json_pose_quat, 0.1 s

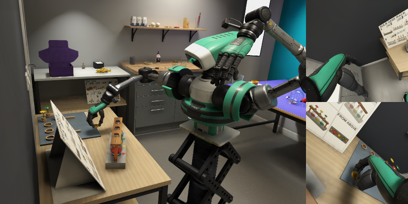R 448 -430 65, -1 -1 -100, 96 -27 -1, 19, tips 15 30 124, 23 64 125, 7 64 125, -10 42 56, -22 42 51. L 371 307 484, 0 0 -100, -100 0 0, 96, tips 15 12 123, 21 -106 124, 4 -106 125, -13 -107 122, -28 -104 102. Base. Camera 1059 736 656, -63 -71 -32, -76 65 5
{"right": {"position": [0.448, -0.430, 0.065], "rotation": [0.001, 0.798, 0.602, -0.007], "gripper": 0.019, "thumb": [0.015, 0.030, 0.124], "index": [0.023, 0.064, 0.125], "middle": [0.007, 0.064, 0.125], "ring": [-0.010, 0.042, 0.056], "little": [-0.022, 0.042, 0.051]}, "left": {"position": [0.371, 0.307, 0.484], "rotation": [0.002, 0.707, -0.707, 0.002], "gripper": 0.096, "thumb": [0.015, 0.012, 0.123], "index": [0.021, -0.106, 0.124], "middle": [0.004, -0.106, 0.125], "ring": [-0.013, -0.107, 0.122], "little": [-0.028, -0.104, 0.102]}, "base": [0.000, 0.000, 0.000]}

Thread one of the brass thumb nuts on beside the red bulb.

{"right": {"position": [0.447, -0.432, 0.065], "rotation": [0.001, 0.798, 0.602, -0.006], "gripper": 0.004, "thumb": [0.016, 0.040, 0.121], "index": [0.023, 0.059, 0.124], "middle": [0.006, 0.059, 0.123], "ring": [-0.011, 0.043, 0.056], "little": [-0.021, 0.041, 0.052]}, "left": {"position": [0.370, 0.304, 0.485], "rotation": [0.000, 0.707, -0.707, 0.001]}, "base": [0.016, 0.036, -0.028]}
